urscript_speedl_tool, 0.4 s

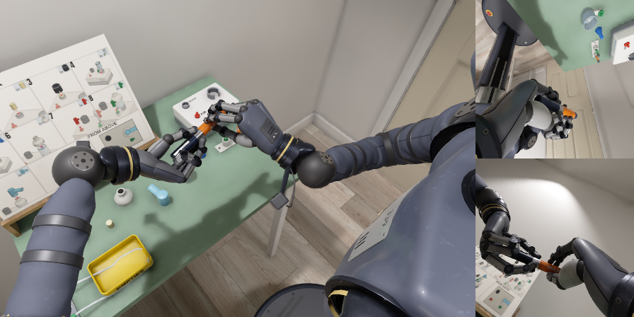R -44 470 449, -82 33 47, -30 -94 13, 14, tips 14 30 125, 24 58 125, 7 59 126, -10 43 56, -22 42 51. L -80 481 417, 68 -14 72, -38 -91 18, 11, tips 17 -34 124, 24 -61 125, 7 -59 125, -10 -43 56, -22 -42 51. Base. Camera 786, 1 80 60, 100 -1 0

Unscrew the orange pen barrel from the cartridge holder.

speedl(in_tool([-0.003, -0.004, -0.001, 0.00, 0.02, 0.00]), a=5) # right
rq_move(197) # right
set_thumb([-0.004, -0.054, 0.011]) # right
set_index([0.006, 0.035, 0.006]) # right
set_middle([0.002, 0.035, 0.009]) # right
set_ring([0.000, 0.000, 0.000]) # right
set_little([0.000, 0.000, 0.000]) # right
speedl(in_tool([0.000, 0.000, 0.000, 0.00, 0.00, 0.00]), a=5) # left
rq_move(255) # left
set_thumb([0.000, 0.000, 0.000]) # left
set_index([0.000, 0.000, 0.000]) # left
set_middle([0.000, 0.000, 0.000]) # left
set_ring([0.000, 0.000, 0.000]) # left
set_little([0.000, 0.000, 0.000]) # left
set_base([0.000, 0.000, 0.000])
